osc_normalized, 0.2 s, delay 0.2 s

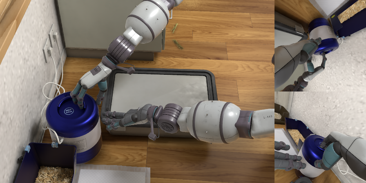R 843 -568 250, 27 2 -96, 94 -22 26, 52, tips 23 22 153, 28 95 155, 6 95 152. L 831 -462 318, 49 -76 43, -2 48 88, 35, tips 72 -128 91, 38 -177 119, 6 -191 125. Camera 1369 351 1396, -45 -53 -72, -76 65 -1

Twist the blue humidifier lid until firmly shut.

[-0.009, -0.033, 0.000, -0.005, 0.006, 0.086, 0.37, -0.008, 0.004, -0.002, 0.000, 0.000, 0.000, 0.000, 0.000, 0.000, 0.013, -0.002, -0.002, 0.000, 0.000, 0.000, 0.41, 0.000, 0.000, 0.000, 0.000, 0.000, 0.000, 0.000, 0.000, 0.000]
